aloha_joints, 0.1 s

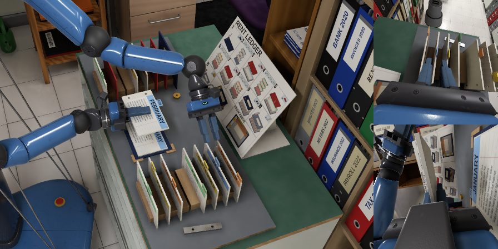R joints -47 -8 87 74 37 20, 493 42 123, 98 21 0, 0 0 -100, 9. L joints -16 40 54 42 -66 118, 698 -101 170, 27 -71 -65, -94 -35 0, 22. Torso joints 803. Base. Camera 552 -1041 1309, 5 66 -75, 100 -2 5
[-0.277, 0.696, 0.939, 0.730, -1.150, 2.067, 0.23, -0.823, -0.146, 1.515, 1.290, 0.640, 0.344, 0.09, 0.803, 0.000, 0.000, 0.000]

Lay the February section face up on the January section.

[-0.278, 0.701, 0.902, 0.734, -1.132, 2.051, 0.23, -0.822, -0.147, 1.514, 1.286, 0.640, 0.348, 0.00, 0.803, 0.000, 0.000, -0.001]
